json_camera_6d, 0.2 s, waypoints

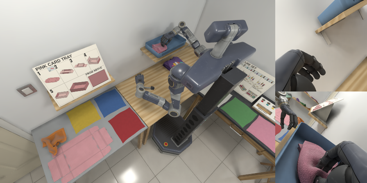R 262 -455 1368, -37 70 61, -77 13 -62, 7, tips 14 38 123, 21 60 125, 4 60 124, -13 55 121, -28 57 109. L 42 -107 1285, 9 0 100, 8 100 0, 34, tips 15 -22 124, 21 -72 125, 4 -71 125, -13 -72 121, -28 -74 109. Base. Camera 1225, 2 -58 -81
{"right": {"position": [0.262, -0.455, 1.368], "rotation": [0.515, 0.706, -0.487, -0.772, 0.134, -0.622], "gripper": 0.007, "thumb": [0.014, 0.038, 0.123], "index": [0.021, 0.060, 0.125], "middle": [0.004, 0.060, 0.124], "ring": [-0.013, 0.055, 0.121], "little": [-0.028, 0.057, 0.109]}, "left": {"position": [0.042, -0.107, 1.285], "rotation": [0.993, -0.085, -0.088, 0.085, 0.996, -0.003], "gripper": 0.034, "thumb": [0.015, -0.022, 0.124], "index": [0.021, -0.072, 0.125], "middle": [0.004, -0.071, 0.125], "ring": [-0.013, -0.072, 0.121], "little": [-0.028, -0.074, 0.109]}, "base": [0.000, 0.000, 0.000]}

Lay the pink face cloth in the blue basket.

{"right": {"position": [0.268, -0.461, 1.369], "rotation": [0.513, 0.706, -0.488, -0.774, 0.134, -0.619], "gripper": 0.000, "thumb": [0.016, 0.050, 0.118], "index": [0.020, 0.051, 0.122], "middle": [0.004, 0.056, 0.123], "ring": [-0.013, 0.055, 0.121], "little": [-0.028, 0.057, 0.109]}, "left": {"position": [0.042, -0.107, 1.285], "rotation": [0.993, -0.085, -0.088, 0.085, 0.996, -0.003], "gripper": 0.034, "thumb": [0.015, -0.023, 0.124], "index": [0.021, -0.071, 0.125], "middle": [0.004, -0.071, 0.125], "ring": [-0.013, -0.072, 0.121], "little": [-0.028, -0.074, 0.109]}, "base": [0.000, 0.000, 0.000]}
